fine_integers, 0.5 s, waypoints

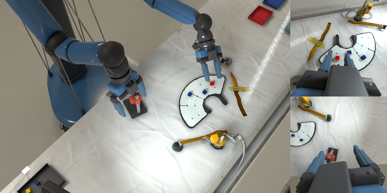R 630 -184 195, 26 0 -97, 0 -100 0, 94. L 739 175 55, 60 -37 -71, -52 -85 0, 40. Camera 1048 -535 1099, -38 37 -85, 75 66 -4
63007,-18405,19497,-31116,10,-4095,9400,73877,17513,5520,26236,-7373,10889,4037

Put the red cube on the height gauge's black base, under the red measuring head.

63044,-18411,19456,-31121,7,-4090,9400,74333,17223,2804,26249,-7375,10889,4037
